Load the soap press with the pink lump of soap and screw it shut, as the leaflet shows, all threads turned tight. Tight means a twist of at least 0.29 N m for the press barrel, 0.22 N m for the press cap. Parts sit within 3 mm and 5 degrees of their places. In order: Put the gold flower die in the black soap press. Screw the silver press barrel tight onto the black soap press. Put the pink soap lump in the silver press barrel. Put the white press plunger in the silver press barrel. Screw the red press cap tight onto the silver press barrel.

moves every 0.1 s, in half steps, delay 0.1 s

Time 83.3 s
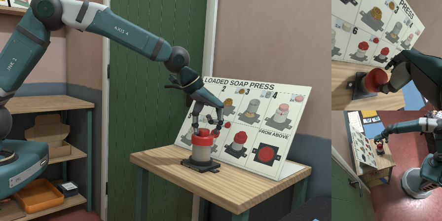C509 R535550468500600500599500515035t508508624i515574625m506543575e424471448

R458500515t508513500i500501500
R459498475500504500500t503505500
R480500449500510500500t499500500
R506502438500512502500
R529502447500510502500i498489500
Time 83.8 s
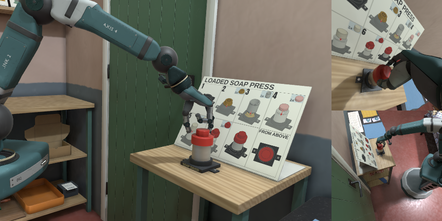C509 R528550467501600500599499514030t516520624i516586626m506543575e417468447

R543502475i499487500
R540502519500498500500i500495500
R524502547500492500500i500499500
R495498556500488500500i500501500
R473500553500490498500t509508500i500502500
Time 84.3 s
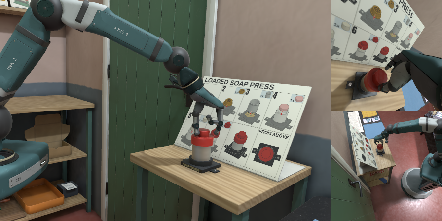C509 R535550467500600500599501515034t507509624i515574626m506543574e424471448

R461500521t510512500i500501500
R456500482500502500500
R476500455500508500500t500501500
R499502441500512502500t498499500
R525502443500512502500i499491499
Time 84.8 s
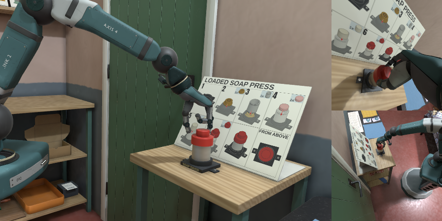C509 R528550468501600500599499515029t517520624i516585626m506543575e417468447

R540502467i499486499
R543502511500500500500i500493499
R529502542500494500500i500499500
R501498555500490500500i500502500
R477500556500490498500
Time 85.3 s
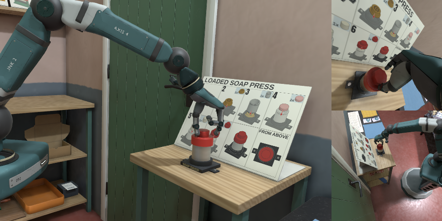C509 R535551467499600500599501514033t508510624i515573625m506543574e424471447

R462500529500494498500t510512500
R455500492500500500500t505509499
R471500458500508500500t501502500
R495500443500512500500t499499500
R521502442500512502500i498492500
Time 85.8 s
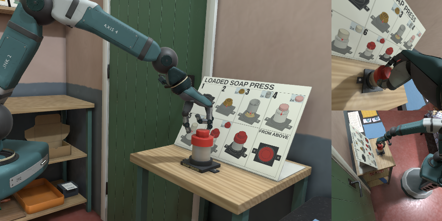C509 R528551468501600500599499515029t517520624i517585625m506543575e417468448

R538502458500508502500t499499500i499487500
R542500499500500500500i499491499
R534502537500494500500i500498500
R507500553500490500500i500501500
R483500558500490500500
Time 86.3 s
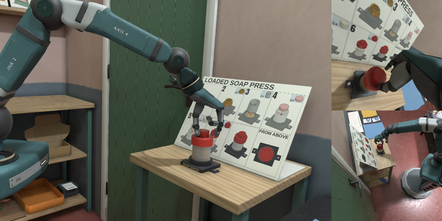C509 R535551466500600500599500514031t506512624i515573625m506543574e424471447

R463500538500494498500t513510501i500501500
R455502502t511511500
R466500465500506500500t502503500
R487500444500512500500t499499500
R516502439500512502500
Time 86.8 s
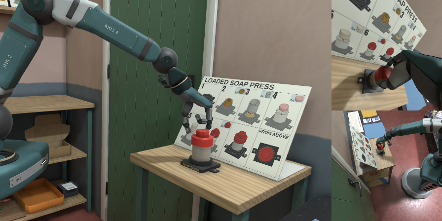C509 R527551470501600500599499516027t517520624i518581626m506543575e417468448

R534502442500510502500t498499500i495491499
R524502483500502500500i497487499
R506500531500494500500i499496500
R496498532i501500500
R498500512i500501500
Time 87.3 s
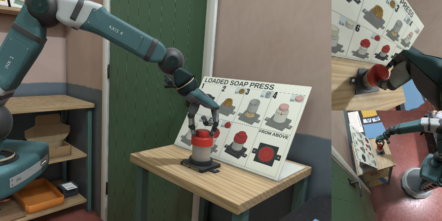C509 R531551466500600500599500514025t515519624i515574625m506543574e421470447

hold
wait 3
Rt500505500i500495500
R500498500
Rt500501500i501500500
Rt501505499i501494499m500500499
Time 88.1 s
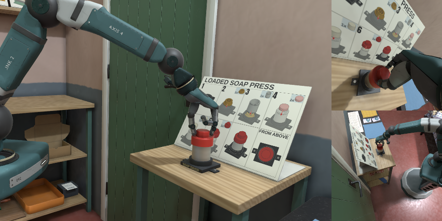C509 R531551467500600500599500514023t515521624i515574626m506543574e421470447

Rt501511498i501488498m500500497
Rt501516497i501484497
Rm500500497
Rt502516496i502484496m500500497
Rm500500497
Rm500500497
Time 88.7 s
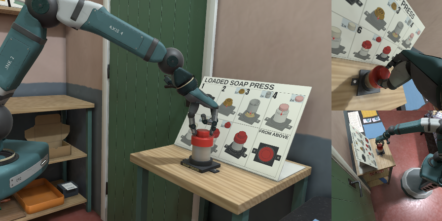C509 R531551467500600500599500514021t515522624i515572625m506544569e421470447

Rm500500497
Rt501509498i501492498m500500502
Rt500496500i500504500m500500504
Rt498496500i502505500m500500505
Rt491497500i508502500m500500504
Rt485502500i515497500
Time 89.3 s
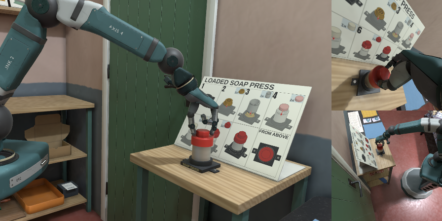C509 R531551467500600500599500514026t514519624i517576625m506543572e421470447

Rt483507500i517493500m500501502
Rt488509500i512492500m500501502
Rt498512500i502490499
Rt508516499i494485497
Rt512517499i491483496m500500501
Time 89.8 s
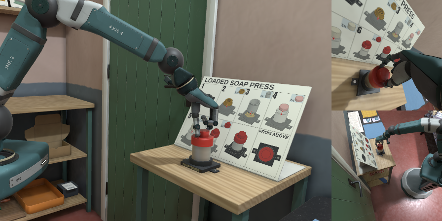C509 R531551467500600500599500514011t496529624i534566625m506544575e420470447

Rt514511500i492487497
Rt514510499i492488496
Rt515511499i491488496m500500501
Rt516511497i490488495
Rt518512497i490488495
Rt520512497i490488495
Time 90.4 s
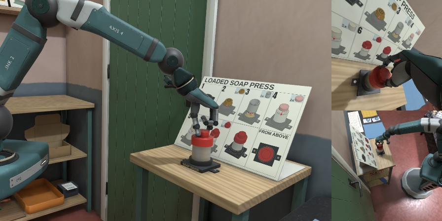C509 R531551468500600500599500514012t497528623i529566625m506544576e421470448

Rt522514497i492488496
Rt523515497i493487496
Ri495487497
Rt520497502i494505500
Rt512496501i495507500
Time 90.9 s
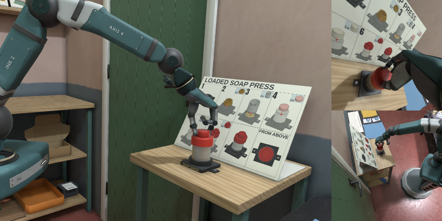C509 R531551469500600500599500515019t505523623i519569625m506544577e420470448

Rt504494500i496507500
Rt494496500i503503500
Rt486500500i512499500
Rt480506500i518494500
Rt483509500i517492500
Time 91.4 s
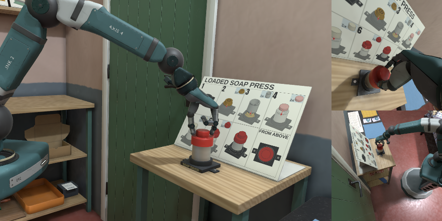C509 R531551467500600500599500514027t510518624i520576625m506544577e421470447

Rt493511500i508491500
Rt504514500i497487498
Rt511517499i491484496
Rt514512499
Rt514511499i492487496
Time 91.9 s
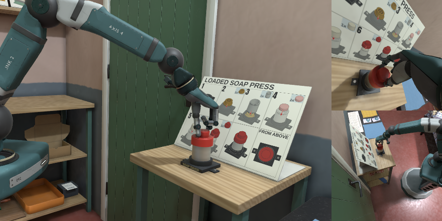C509 R531551467500600500599500514010t497530625i533565625m506544577e420470447

Rt514509499i492488496
Rt515510498i491488495
Rt517511497i490488495
Rt519512497i490488495
Rt521513497i491488496
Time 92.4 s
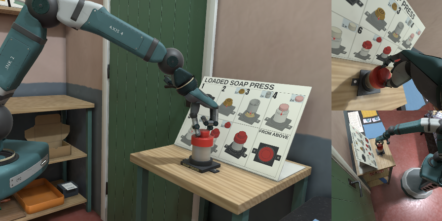C509 R531551468500600500599500514012t497528623i528567625m506544577e421470448

Rt522514497i492487496
hold
Rt518515498i495487497
Rt512510499i496493499
Rt508499500i496504500
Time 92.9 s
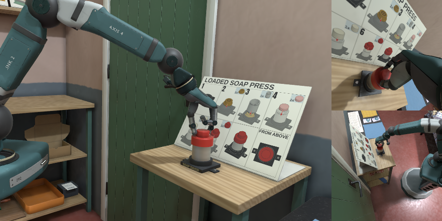C509 R531551469500600500599500515019t509523624i518569625m506544577e420470448

Rt508495500i496508500
R502500484
R501500494t501497500
Rt499498500i501501500
Rt498499500
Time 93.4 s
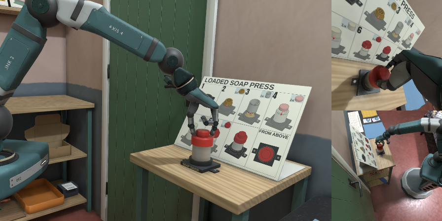C509 R531551467500600500599500514028t517518624i514577625m506544577e420470447

Rt500501500i500499500
Rt499500500m500500498
Ri500499500
Rt499497500i500502500m500499498
R498490500t500485500i501514500
R498476500t500483500i500517500
R494460499
